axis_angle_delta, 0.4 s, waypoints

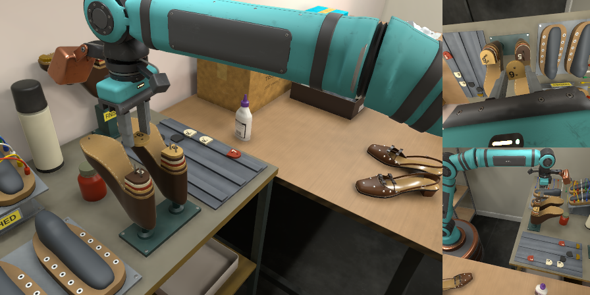R 828 -82 257, 0 0 -100, 15 99 0, 36. Base. Camera 489 389 622, 27 -77 -57, -93 -35 3

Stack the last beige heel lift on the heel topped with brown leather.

position: -0.5 2.4 -3.3; rotation: -0.01 0.00 -1.00 8.4; gripper: 2.8
base: 0.0 0.0 0.0
